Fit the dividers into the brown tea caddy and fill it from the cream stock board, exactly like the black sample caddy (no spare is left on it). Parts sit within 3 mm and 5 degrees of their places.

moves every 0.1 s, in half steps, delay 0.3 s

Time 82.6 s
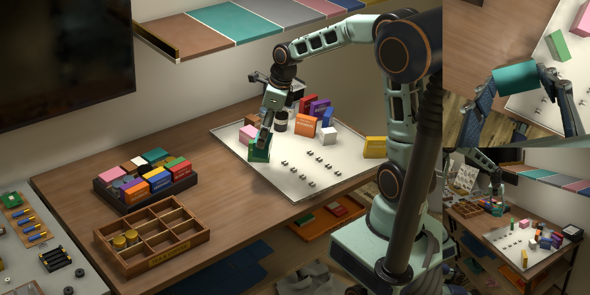C535 R535747621483598504526500597070e601635565

R439500410500516500500
R437504417500516500500
R433506416498516501500
R430506419498516501500
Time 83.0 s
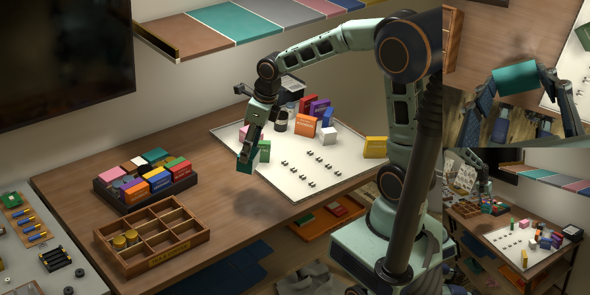C535 R523746601484599506538500593070e600633557

R427508424498516501500
R421512426499516502500
R420514428501516502500
R421514432500516500500
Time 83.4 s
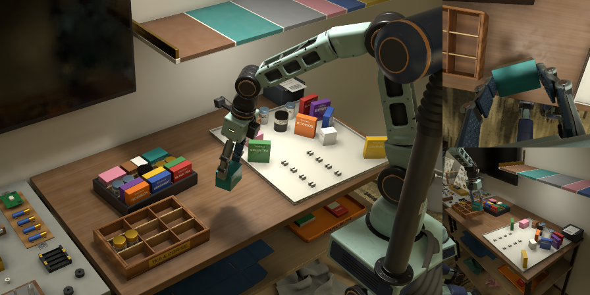C535 R508748583486599508549500587070e593635556

R419514431498516501500
R419516431499516502500
R421514432501516502500
R421514432501516502500
